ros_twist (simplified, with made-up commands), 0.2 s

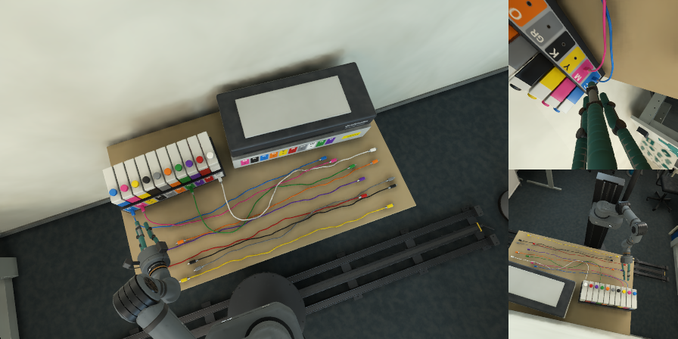R 559 343 105, 86 25 -44, -42 -14 -90, 27. Base. Camera 316 -45 1303, 26 -8 -96, -32 -95 -1

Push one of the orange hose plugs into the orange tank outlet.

twist: {linear: {x: -0.055, y: -0.117, z: -0.017}, angular: {x: 0.02, y: -0.02, z: 0.67}}
gripper: {position: 0.027}
cmd_vel: {linear: {x: 0.000, y: 0.000}, angular: {z: 0.00}}
